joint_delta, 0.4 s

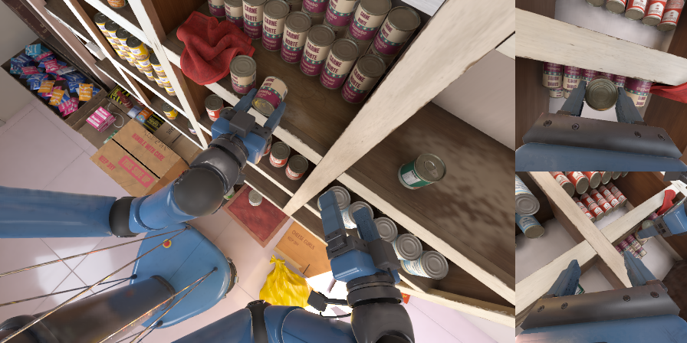R joints 41 34 125 71 -109 12, 530 -340 1280, 71 57 -42, -33 79 51, 80. L joints -49 37 106 -56 -82 32, 607 -104 1287, 96 15 -22, -16 99 -2, 53. Torso joints 710. Camera 382 -252 1698, 24 17 -95, 62 -79 1

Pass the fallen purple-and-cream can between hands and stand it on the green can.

R481472509585505580500 L456398649558591461490
